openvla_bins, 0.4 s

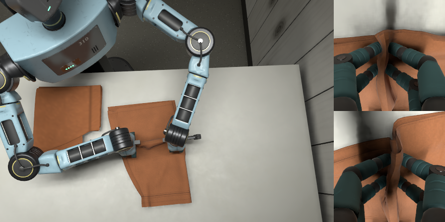R -150 143 1164, 0 22 98, -10 -97 21, 4, tips 18 -3 128, 19 18 129, -19 13 128, -19 -8 127. L 34 127 1166, 0 22 98, 9 97 -22, 3, tips 19 4 128, 19 -15 130, -19 -21 129, -19 -1 128. Base. Camera 1188, 0 -22 -98

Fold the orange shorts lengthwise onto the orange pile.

128 123 110 128 128 128 0 128 128 128 128 127 127 128 128 128 128 128 128 128 124 109 128 128 128 0 128 128 128 128 128 128 128 128 128 128 128 128 128 128 128
